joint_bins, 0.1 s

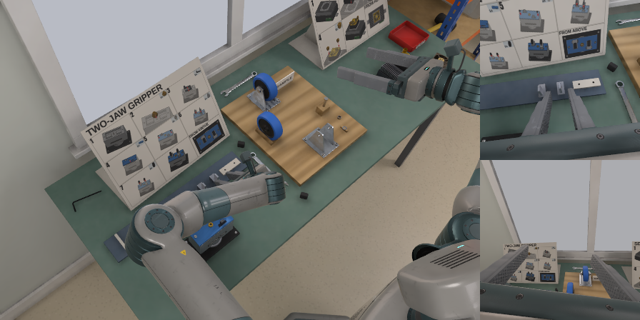R joints 83 77 -29 144 74 -82 -111, 500 -342 515, 94 17 -30, 10 -97 -24, 128. L joints 94 4 -113 106 -134 81 114, 645 -70 86, 67 0 -74, 1 -100 0, 33. Torso joints 656. Base. Camera 173 350 1212, 37 -38 -85, -66 -75 4

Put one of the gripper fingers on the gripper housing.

128 128 128 128 128 128 128 255 126 128 127 122 127 124 125 66 128 128 128 128
